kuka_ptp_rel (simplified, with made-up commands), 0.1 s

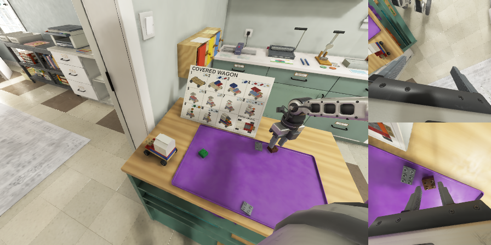R joints 79 84 -113 75 -81 57 -1, 328 -585 49, 0 0 -100, -20 -98 0, 40. L joints 132 63 -102 109 -63 108 -132, 359 291 422, 0 0 -100, 0 100 0, 110. Torso joints 458. Base. Head -24 42. Camera 116 -34 558, 68 -30 -67, -41 -91 0

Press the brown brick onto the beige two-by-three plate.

R: PTP_REL {A1 -0.01, A2 -0.05, A3 -0.03, A4 -0.08, A5 0.06, A6 -0.01, A7 -0.05}
L: PTP_REL {A1 -0.02, A2 -0.05, A3 -0.01, A4 -0.04, A5 0.00, A6 -0.01, A7 0.01}
